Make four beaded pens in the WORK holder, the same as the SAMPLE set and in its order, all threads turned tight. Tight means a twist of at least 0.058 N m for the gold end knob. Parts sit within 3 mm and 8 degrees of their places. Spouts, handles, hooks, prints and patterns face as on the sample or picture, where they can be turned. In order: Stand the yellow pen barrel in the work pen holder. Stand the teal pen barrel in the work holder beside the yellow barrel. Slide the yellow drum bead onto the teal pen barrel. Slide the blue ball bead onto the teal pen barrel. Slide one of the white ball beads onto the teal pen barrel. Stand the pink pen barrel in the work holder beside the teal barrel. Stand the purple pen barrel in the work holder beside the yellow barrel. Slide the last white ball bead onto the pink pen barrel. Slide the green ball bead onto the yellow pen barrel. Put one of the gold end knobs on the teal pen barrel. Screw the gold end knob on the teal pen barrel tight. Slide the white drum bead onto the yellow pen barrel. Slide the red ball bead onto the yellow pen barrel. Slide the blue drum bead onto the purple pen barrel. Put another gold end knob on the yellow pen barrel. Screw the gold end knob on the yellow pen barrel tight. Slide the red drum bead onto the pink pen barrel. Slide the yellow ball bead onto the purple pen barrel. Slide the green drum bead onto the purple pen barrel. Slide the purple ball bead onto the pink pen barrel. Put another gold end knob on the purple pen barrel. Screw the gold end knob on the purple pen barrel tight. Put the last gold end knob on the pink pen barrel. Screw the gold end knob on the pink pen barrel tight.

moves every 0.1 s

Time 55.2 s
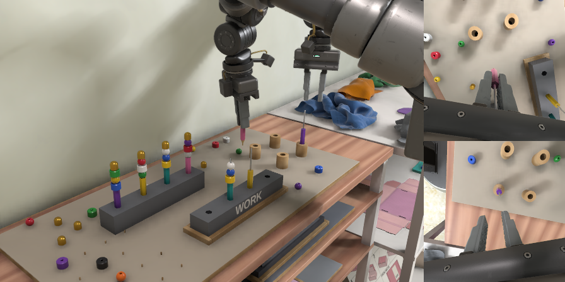C523 R566597529497599489404501529025e620503565 L518603499512599507530503405011e501508441

R481506479498492501500 L477495449e480491454
R489506486498495501500 L479495449e483493453
R495504493499497500500 L481496449499500499500e485495451
L482496448e488496451
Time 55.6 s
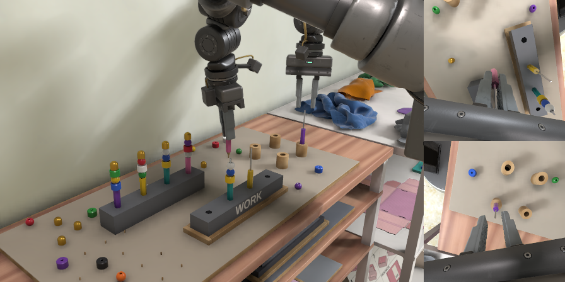C523 R561599524498599487403501522025e612505561 L509601478512599506530502405011e493505420

L483496447e488502448
R501500500 L485497446499500500500e489508446
L487498445
L489499446e496511445
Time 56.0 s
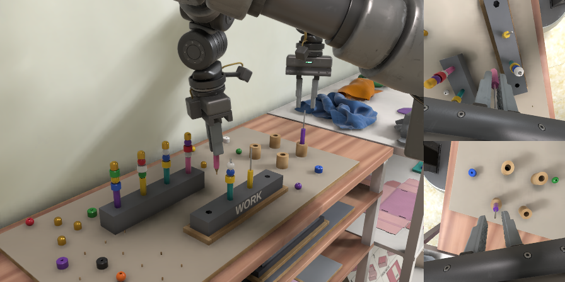C523 R561599524498599487403501522025e612505562 L501600454512599506530502405011e488507397

L492500451e498515449
L494501457499500499500
L496502468
L498503479499500500500
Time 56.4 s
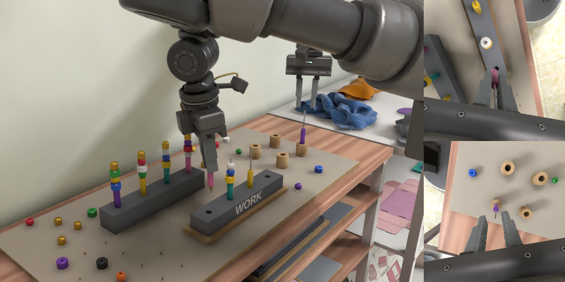C523 R561599523498599487403501522025e612505562 L498601438513599505530501405011e487512377

L500503490
L500501497
L500500500
L500500500500499500497
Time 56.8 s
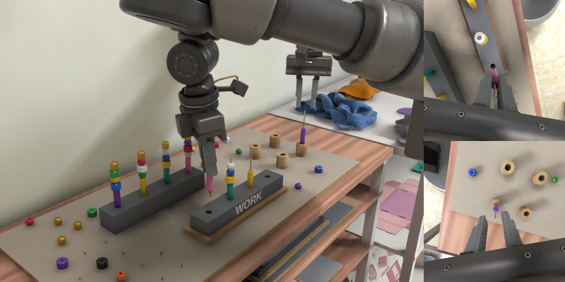C523 R561599524498599487403501522025e612505562 L498601436513599505530500405011e487513375

L501500500500500500497
R500501500 L500501500500500500497
R500507500 L499508500499500501497
R500515500500499501500 L499516500498500503497
